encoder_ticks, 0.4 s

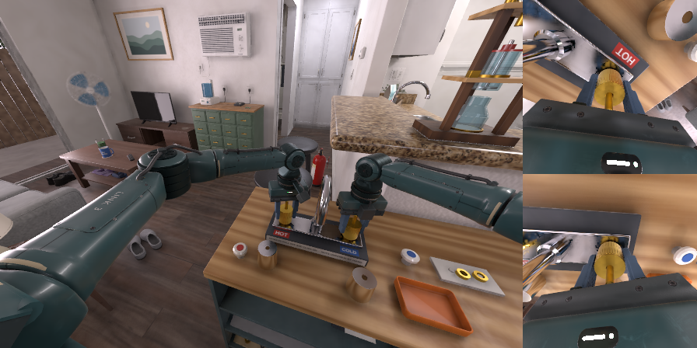R joints 90 19 -97 66 93 -83 30, 567 -105 75, 0 1 -100, 28 -96 -1, 44. L joints 89 18 -95 66 91 -85 -108, 564 93 75, 0 0 -100, -41 91 0, 43. Torso joints 324. Base. Camera 115 28 495, 81 27 -51, 32 -95 0
3072,2264,943,2801,3109,1100,2395,44,3058,2250,968,2802,3085,1085,824,43,324,0,0,2048

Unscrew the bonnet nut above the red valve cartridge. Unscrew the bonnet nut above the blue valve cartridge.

3074,2268,944,2807,3107,1100,1759,34,3067,2254,955,2803,3102,1092,1462,33,323,0,0,2048
